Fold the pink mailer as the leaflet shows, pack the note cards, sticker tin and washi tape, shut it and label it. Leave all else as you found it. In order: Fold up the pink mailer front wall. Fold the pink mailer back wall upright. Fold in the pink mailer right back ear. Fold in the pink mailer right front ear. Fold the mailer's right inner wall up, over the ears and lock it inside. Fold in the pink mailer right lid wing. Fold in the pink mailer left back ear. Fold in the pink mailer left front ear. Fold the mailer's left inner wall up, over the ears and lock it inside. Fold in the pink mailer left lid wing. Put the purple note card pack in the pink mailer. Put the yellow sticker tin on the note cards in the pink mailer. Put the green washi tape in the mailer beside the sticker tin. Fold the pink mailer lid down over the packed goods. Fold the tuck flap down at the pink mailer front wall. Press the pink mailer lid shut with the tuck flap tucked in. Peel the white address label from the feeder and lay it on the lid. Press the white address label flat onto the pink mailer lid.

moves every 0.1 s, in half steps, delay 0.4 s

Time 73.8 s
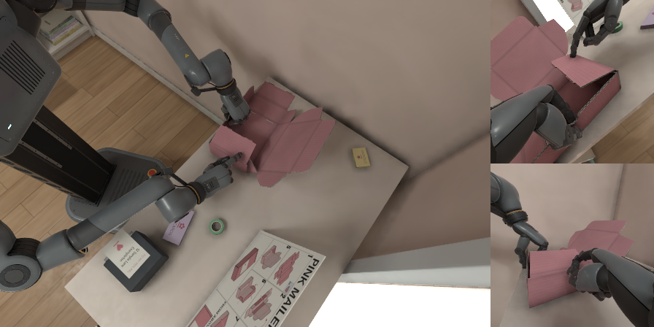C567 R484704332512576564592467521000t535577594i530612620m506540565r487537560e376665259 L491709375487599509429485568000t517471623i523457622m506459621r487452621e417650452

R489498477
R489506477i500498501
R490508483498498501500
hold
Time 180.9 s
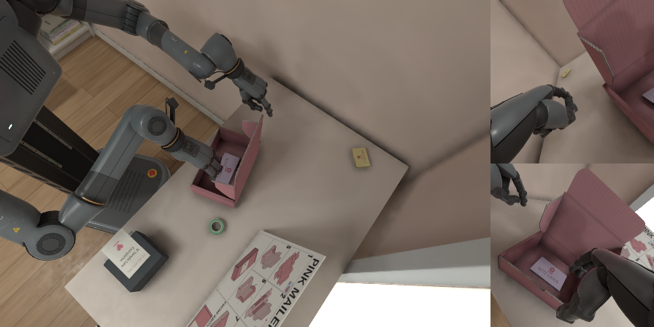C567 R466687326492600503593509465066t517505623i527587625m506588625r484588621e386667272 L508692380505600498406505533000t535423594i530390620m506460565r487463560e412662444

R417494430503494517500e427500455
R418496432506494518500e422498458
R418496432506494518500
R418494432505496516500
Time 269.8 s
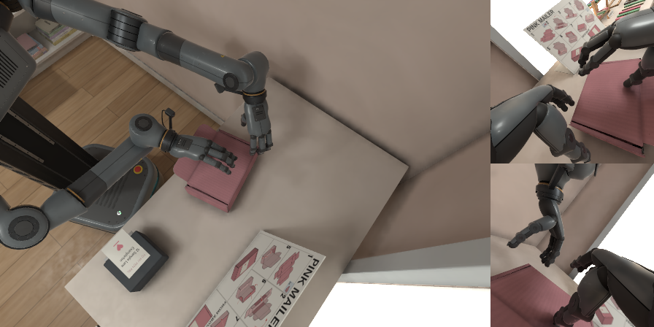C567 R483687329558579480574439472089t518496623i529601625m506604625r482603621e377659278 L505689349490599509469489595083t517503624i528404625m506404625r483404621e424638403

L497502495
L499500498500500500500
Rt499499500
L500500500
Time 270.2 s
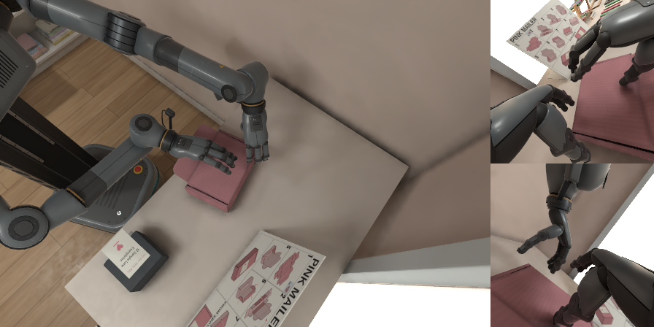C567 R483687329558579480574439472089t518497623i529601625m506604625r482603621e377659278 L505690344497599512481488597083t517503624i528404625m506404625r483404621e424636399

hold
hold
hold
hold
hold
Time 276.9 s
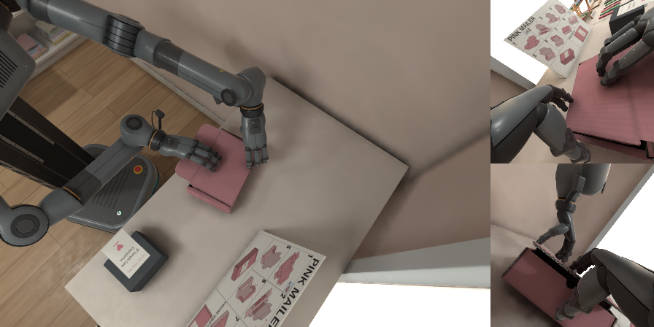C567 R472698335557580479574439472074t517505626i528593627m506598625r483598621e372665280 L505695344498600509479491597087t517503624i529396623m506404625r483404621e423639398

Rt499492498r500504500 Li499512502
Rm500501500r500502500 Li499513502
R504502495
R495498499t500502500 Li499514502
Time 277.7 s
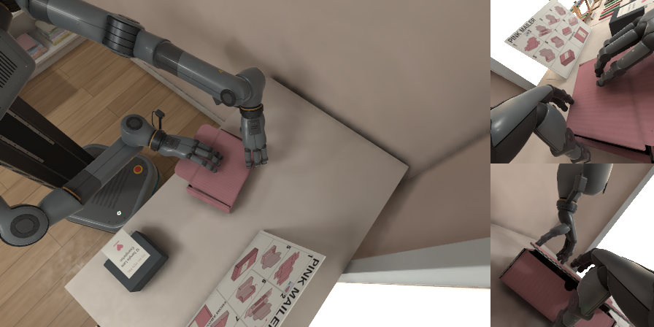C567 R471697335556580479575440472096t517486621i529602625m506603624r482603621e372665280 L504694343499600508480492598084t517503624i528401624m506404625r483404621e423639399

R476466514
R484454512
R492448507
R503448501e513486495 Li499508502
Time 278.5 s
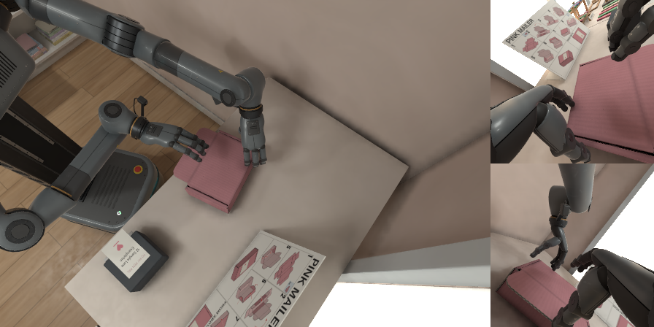C567 R462683338556580479575440472096t517490623i529602625m506603624r482603621e371663277 L504695343498600509481491598081t517503624i528407625m506404625r483404621e423639399

Li500504500
Li500503500
Li500503500
R504508500 Li500503500
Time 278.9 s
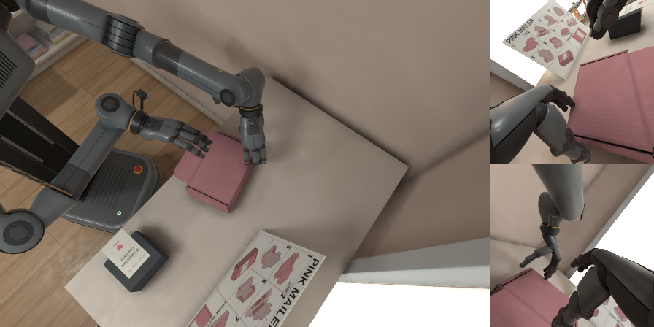C567 R466675336556580479575440472096t517490623i529602625m506603624r482603621e374660276 L504694344498600509481491598081t517503624i528407626m506404625r483404621e423639399

R505534501 Li500502500
R505560504502500499500
R500568504
R499564503500500500500e491510505 Li500502501
R499554503 Li500501501
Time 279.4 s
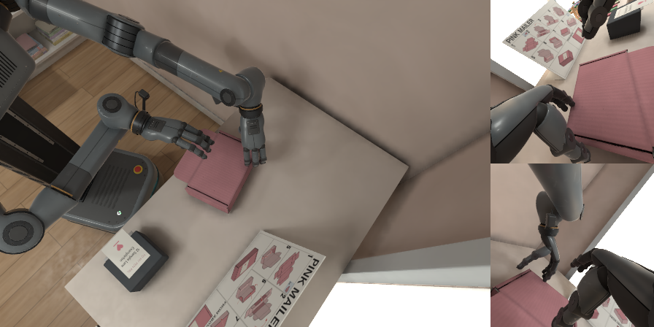C567 R467676336556580479575440472096t517490623i529602625m506603624r482603621e374661277 L504695344498600509481491598082t517503624i528406625m506404625r483404621e423639399

R503548501
R506544499 L503522505i500501500
R513536495 Li500501500
R518530492 Li500501500
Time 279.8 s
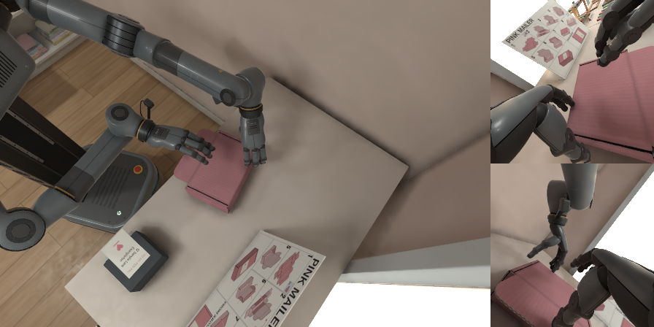C567 R466689337557580479574439472096t517490623i529602625m506603624r482603621e371664278 L504695344498600509481491598082t517503624i528405625m506404625r483404621e423639399

R522522490
R517514493 Li500500499
Rt500499500 Li500500499
Li500500501
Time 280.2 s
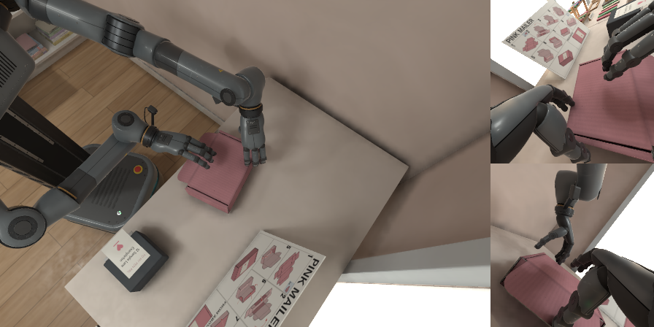C567 R467697336557580479575440472095t517492623i529602625m506603624r482603621e371665280 L504695344498600509481491598082t517503624i528405625m506404625r483404621e423639399

Li500500501
hold
L500524504
Rt500500499 L499526505
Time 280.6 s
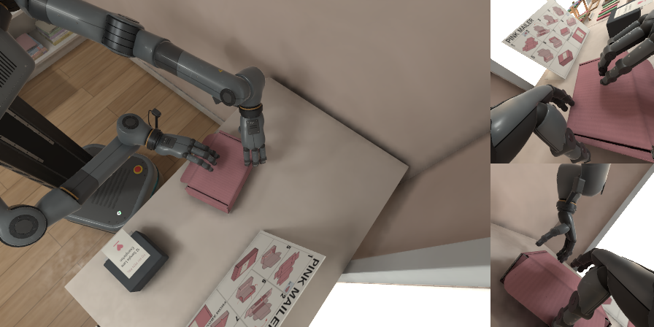C567 R469698336556580480575440472096t517490623i529602625m506603624r482603621e371665280 L504695344498600509481491598082t517503624i528404624m506404625r483404621e423639399

L497528506
Rt501501500 L494528506
Li500501501
Rt501503501 L495528503
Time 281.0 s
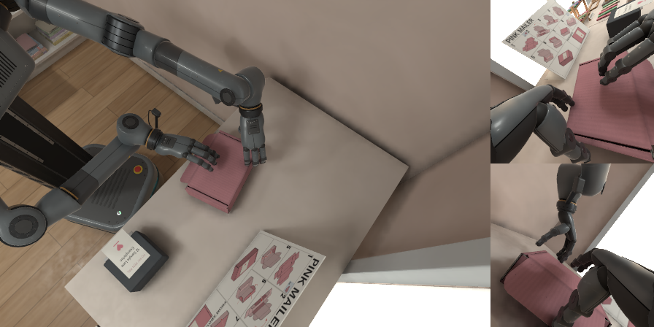C567 R469698336556580480575440472096t517490623i529602625m506603624r482603621e371665280 L504695344498600509481491598083t517503624i528404625m506404625r483404621e423640400

hold
Rt501503500
Rt501504500 Li500503501
Rt502505501 Li500503500
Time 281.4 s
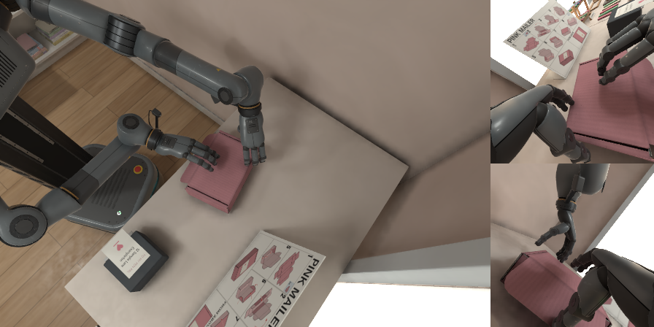C567 R469698336556580480575440472096t516490622i529602625m506603624r482603621e371665280 L503695345499600508480492598083t517503624i528402625m506404625r483404621e422641401

hold
R509504495 Li500503500
R514504492
R519502489 Li500504501
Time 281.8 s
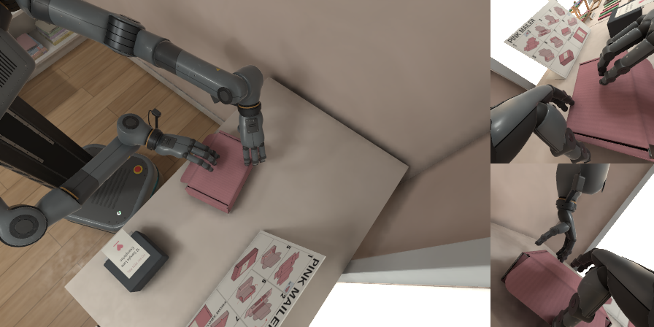C567 R469698336556580480575440472095t517491622i529602625m506603624r482603621e371665280 L503695345499600508479492598083t517503624i528402625m506404625r483404621e422642402

R522498490 L497530502
R522494490
R521492488
R521494488
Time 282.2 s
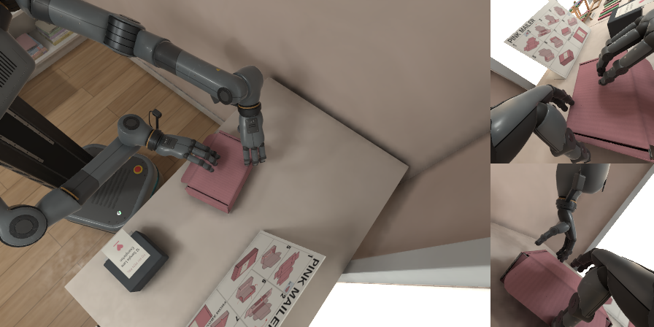C567 R470698335556580480575440472096t517489622i529602625m506603624r482603621e371665280 L503695345499600508479492598083t517503624i528402624m506404625r483404621e422642402

R517496490t499507501 Li500504501
hold
Li500505501
R509504492t499506501
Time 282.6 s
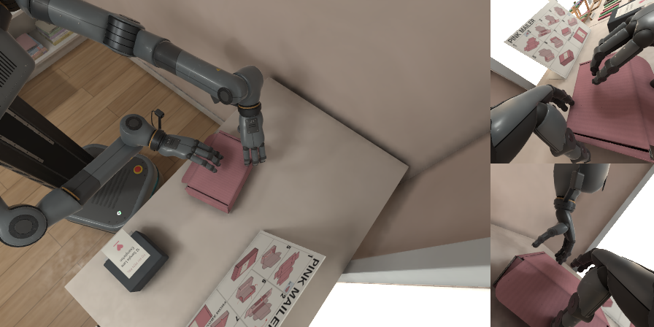C567 R472696334556580480575441472096t518488622i529602625m506603624r482603621e372664280 L503695345499600508480492598083t517503624i528403625m506404625r483404621e422641401

Rt498506501
hold
L496530505
hold
hold
Rt498507501 Li499506501
hold
hold
Rt497506501
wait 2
R503512498e504496500
R498518504
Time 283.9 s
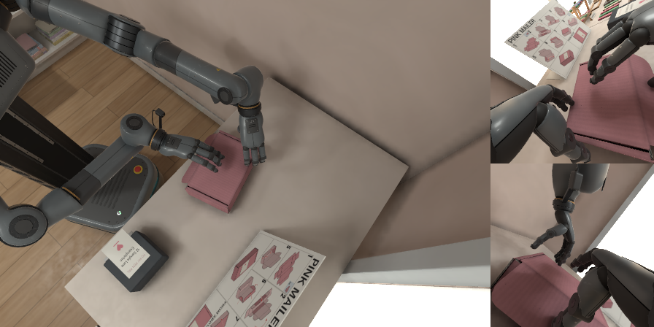C567 R473696334556580480575441471096t517489621i529602625m506603624r482603621e372664280 L503695344499600508479492598083t517503624i528403625m506404625r483404621e422641401

R493522504
R493526504
R493526504t501501501 Li499506501
R495528503t502501501
R498528501t503501501
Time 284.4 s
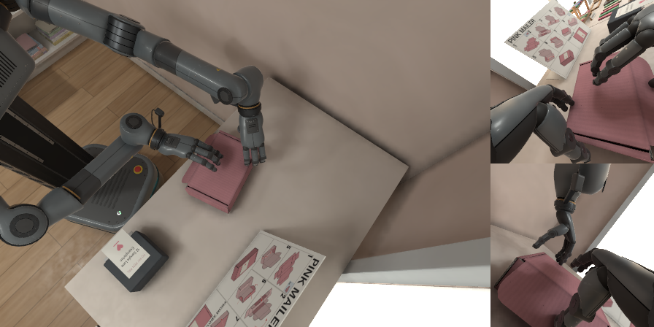C567 R471697336556580480575440471092t515494622i529602625m506603624r482603621e372664280 L503695344499600508479492598083t517503624i528403625m506404625r483404621e422641401

R502526499t503500500
R504520495
Rt502502500
R505504497
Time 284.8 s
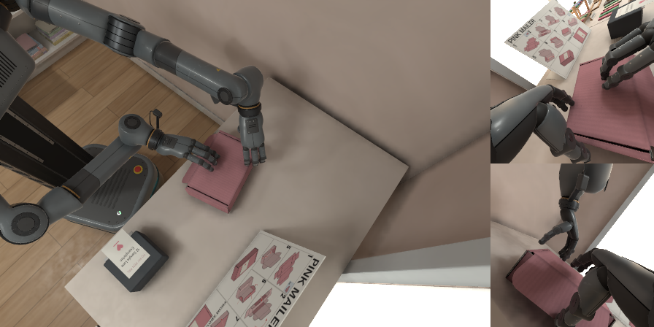C567 R468701337556580480575440472090t515496623i529602625m506603624r482603621e371666282 L503695344499600508479492598083t517503624i528404625m506404625r483404621e422641401

hold
hold
hold
hold
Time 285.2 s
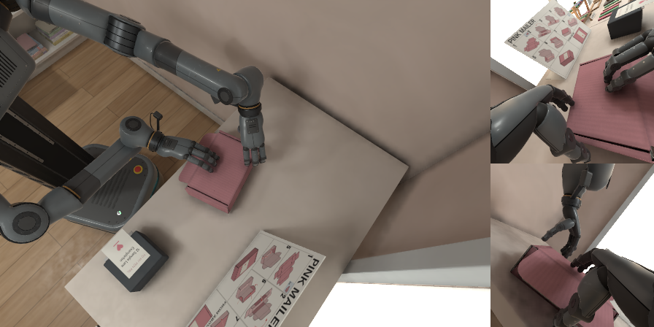C567 R468704337556580479575440472092t518494623i529602625m506603624r482603621e370667282 L503695344499600508480492598083t517503624i528404625m506404625r483404621e422641401

Rt500501501 Li499506502
hold
Rt499502501
hold
hold
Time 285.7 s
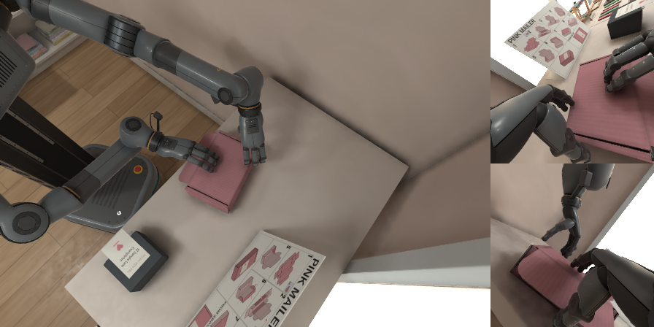C567 R468704337557580479575440472092t518494622i529602625m506603624r482603621e370666282 L503695344499600508480492598083t517503624i528404625m506404625r483404621e422641401

Li499506500
hold
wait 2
R513500495
R520498491
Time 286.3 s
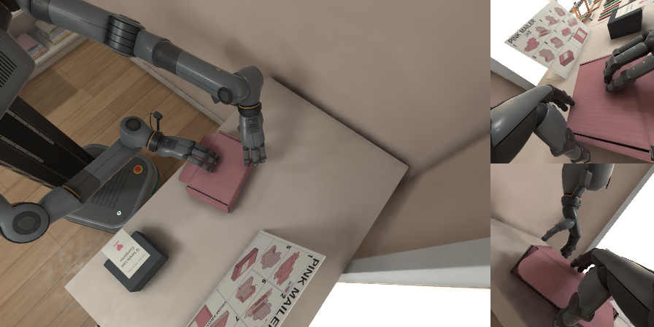C567 R468704337557580479575440472094t517492623i529602625m506603624r482603621e370667282 L503695344499600508480492598083t517503624i528404625m506404625r483404621e422641401

R522496487
R522496487
R521492488
R519490489
R519488489
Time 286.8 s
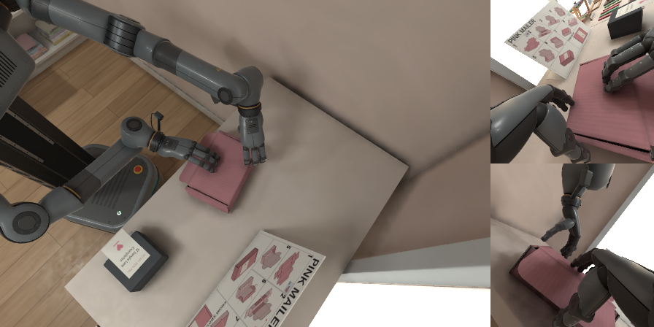C567 R470703336557580479575440472095t517491622i529603625m506603624r482603621e371666282 L503695344499600508479492598083t517503624i528403625m506404625r483404621e422641401

R517488490t499505500
hold
R509498495
Rt498503501 L494532506
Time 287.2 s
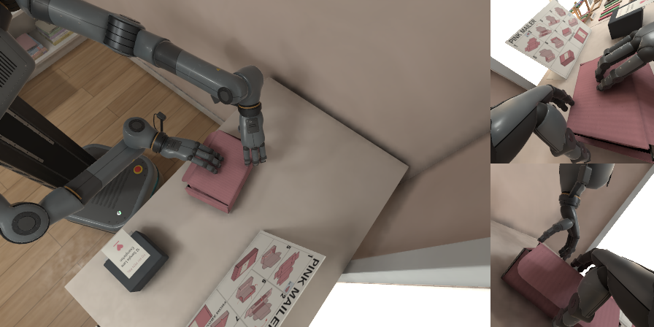C567 R472701335557580479575440472096t517491622i529603624m506603624r482603621e372665281 L504694344499600507479493598083t517503624i528403624m506404625r483404621e422641401

R507502496
hold
hold
Li499507502
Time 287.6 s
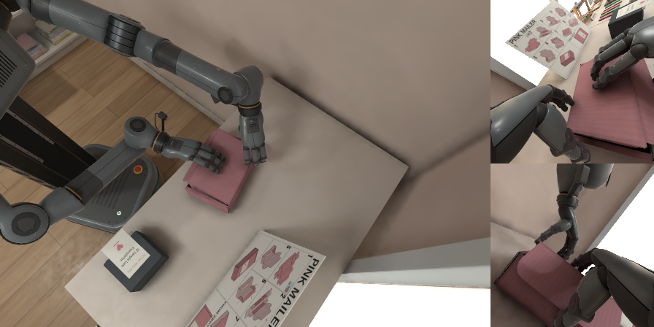C567 R473699334557580479575440472093t518493622i529603624m506603624r482603621e372665281 L504694344499600507479493598083t517503624i528403624m506404625r483404621e422641401

hold
hold
hold
L494532506
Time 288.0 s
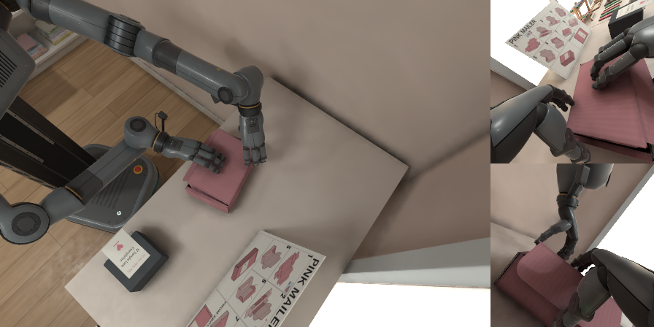C567 R473700334557580479575440472095t517492622i529603624m506603624r482603621e372665281 L504694344499600507479493598083t517503624i528403625m506404625r483404621e422641401

Li499507501
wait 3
Li499507500
hold
hold
R507502496 Li499508501
hold
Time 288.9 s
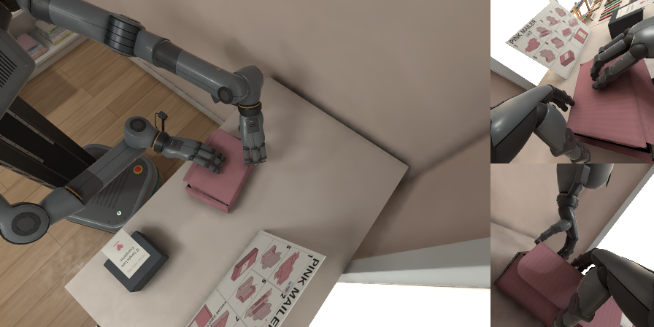C567 R473700334557580479575440472094t517492622i529603624m506603624r482603621e372665281 L504694344499600507479493598083t517503624i528403625m506404625r483404621e422641402

hold
hold
hold
Rt500504501 Li499508502
hold
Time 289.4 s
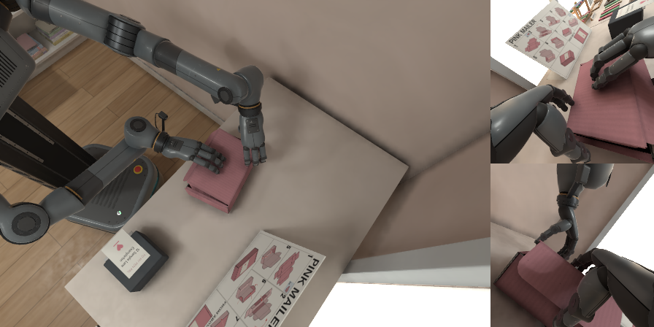C567 R474700334557580479575440472094t517492622i529603624m506603624r482603621e372665281 L504694344499600507479493598083t517503624i528403624m506404625r483404621e422641401

hold
hold
Rt499503500
hold
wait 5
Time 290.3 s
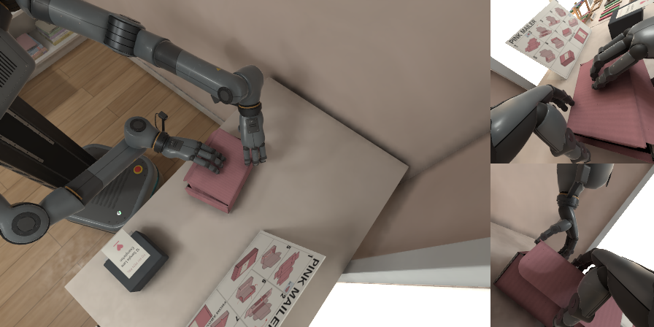C567 R474700334557580479575440472093t517494622i529603624m506603624r482603621e372665281 L504694344499600507479493598083t517503624i528404625m506404625r483404621e422641401

L494530506
L494528506
L494524506
L494522506
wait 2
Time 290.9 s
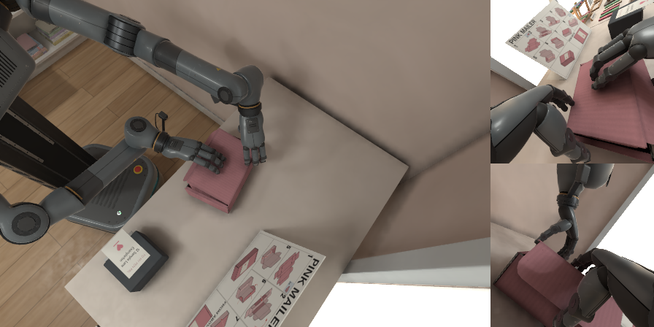C567 R474700334557580479575440472094t517493622i529603624m506603624r482603621e372665281 L503694344499600508479492598083t517503624i528404625m506404625r483404621e422641402

Rt500503501
R505500497 L496522505
R505492497
R503482498e507490491 Li499508501
R505478497 L494522506
R505478497t499504501
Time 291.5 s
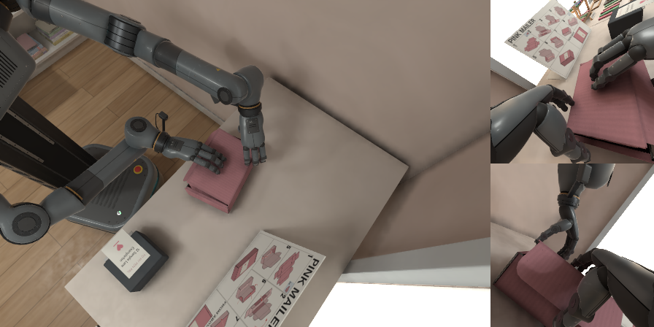C567 R474700334557580479575440472095t517492622i529603624m506603624r482603621e372665281 L503694344499600509479491597083t517503624i528404625m506404625r483404621e422641401

R505478497
R507478496
R509478495
R510480494
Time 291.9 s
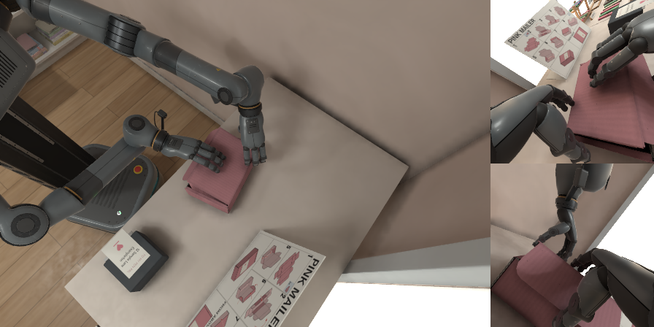C567 R474696334557580479575440472095t517491622i529603624m506603624r482603621e373663280 L504694344499600509479491597083t517503624i528404625m506404625r483404621e422641401

R514484492
R519490489
R524496486 L492524507
R525498488
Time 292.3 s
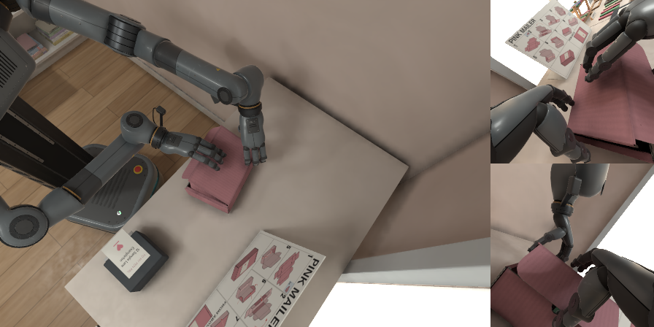C567 R474691334556580479575440472095t517491622i529603624m506603624r482603621e374662279 L504694344499600508479492597083t517503624i528403625m506404625r483404621e422641402

R517500490 Li499509501
L492524507
Rt499504501
hold
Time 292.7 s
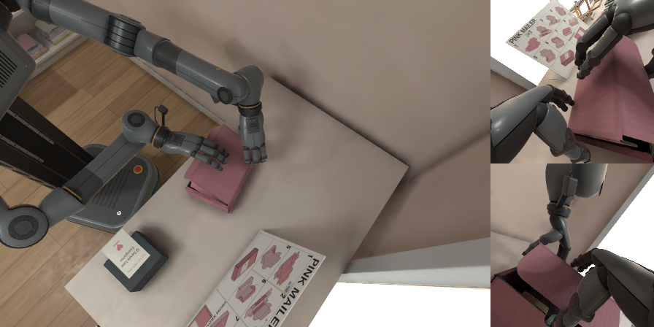C567 R478689332556580479575440472095t517491622i529603624m506603624r482603621e375661279 L504694344499600508479492597083t517503624i528403625m506404625r483404621e422641402

Li499510502
hold
Li499511502
L493522504
Li499511501
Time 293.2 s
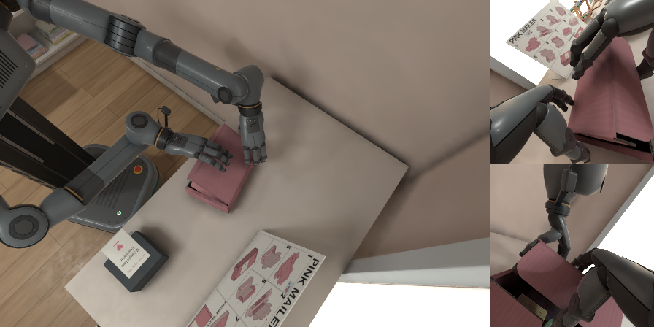C567 R479688332557580479575440472095t517491622i529603624m506603624r482603621e375661279 L504693344499600508479492597083t517503624i528403625m506404625r483404621e422641402

hold
L492524507
hold
L492522507
hold
Rt499505501m500488501r501491501
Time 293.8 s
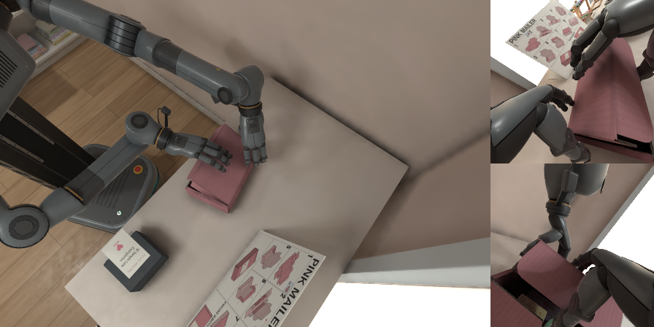C567 R479689331557580479575440472095t517492622i529603624m506603624r482603621e375661279 L504693344499600509479491597083t517503624i528404625m506404625r483404621e422641401

Ri499488503r501488502
Rm500490501r501488501
Ri499488502m500492501r501488501
Ri499487501m500492501r501488500
Ri499487501m500492501r501488500
Ri499488500m500492501r501489499
Ri499488499m500491500r501490500 Li499510502
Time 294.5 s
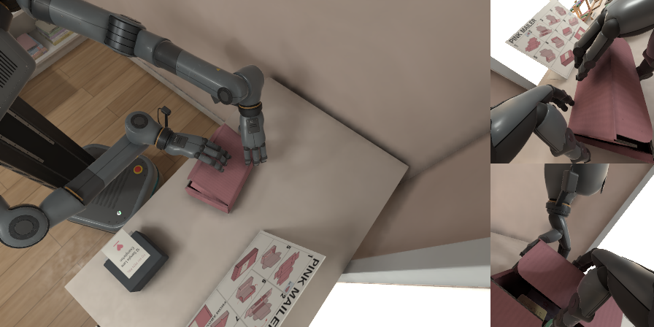C567 R479689331557580479575440472082t517493623i528592627m506591626r484590622e375661279 L504693344499600509479491597083t517503624i528404625m506404625r483404621e422641401

Ri499488499m500491500r501491500
Ri499488499m500491499r501491499
Ri499488498m500491499r501491498 Li499509501
Ri499488498m500490498r501493499
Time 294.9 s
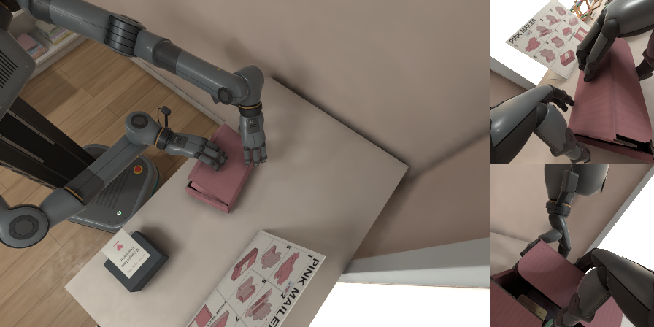C567 R479688331557580479575440472070t517493622i526579628m506581627r485576622e375661279 L504693344499600509479491597082t517503624i528404625m506404625r483404621e422641401

Rm500490498 Li499508501
Rt500506501i499492499m500490498r500496500
R503506501503500505500 Li499506501
R506510499505498513500
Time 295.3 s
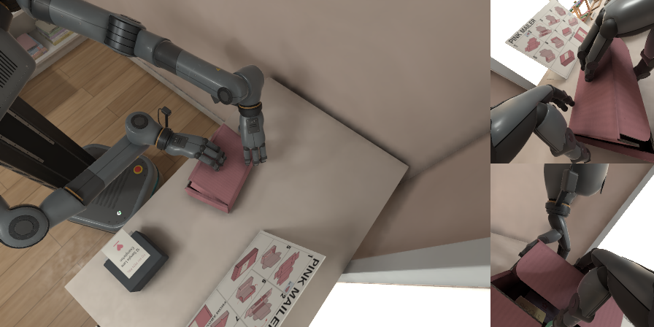C567 R479688331557579479574439472065t516492622i526574627m506573627r485571622e375661279 L504694344499600509479491597082t517503624i528405625m506404625r483404621e422641401

R508514498509498523500e508492498
R511516496509498527500i499494499r500497500 L496520505i499505500
R513518495509498527500m500496499r500496499
R511512496510500524500t499505501i500497499m500499500 L497520506i500504500
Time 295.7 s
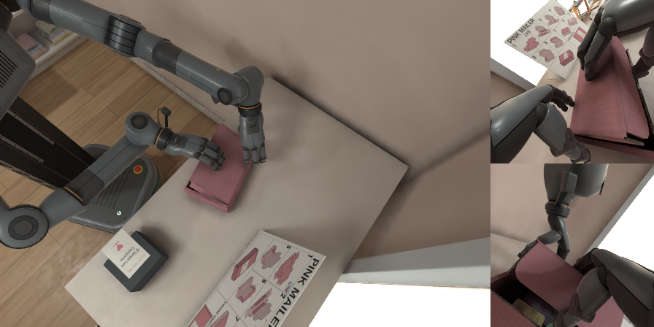C567 R479688331556580480575440472062t516492622i526571627m506570626r486568623e376660279 L503694344499600509480491597082t517503624i528406625m506404625r483404621e422641401

R510512497509500523500i500496499m500498500 L497520506
R511512496507500524500i500496499m500497500
R511512496506500522500 Li500504501
R508512498504500514500i500498499 L498520504
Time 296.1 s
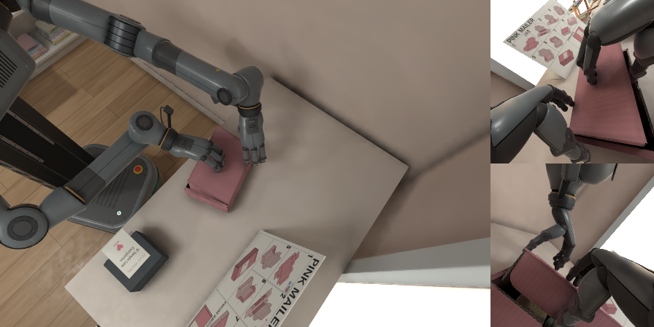C567 R480691331541590486585456470055t516493623i525565626m506564625r486564622e377659279 L503694344499600509480490597082t517503624i528406625m506404625r483404621e422641401

Ri500496499 L498522504
Ri499493498
Ri499492498
R503514498503500505500 Li500504501
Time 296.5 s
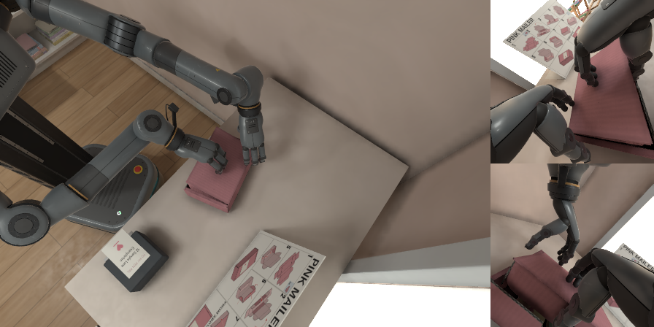C567 R481692331528595490590470468055t516491622i525562625m506563624r486563621e379657281 L503694345499600510480490597083t517503624i528404625m506404625r483404621e422641401

R496514500503500510500
R489516502504500514500
R490514503506502518500m500497499
R492512502507502519500m500496499 Li500503501
R495510503506502518500t500505501i500498499m500497499 Li500502500
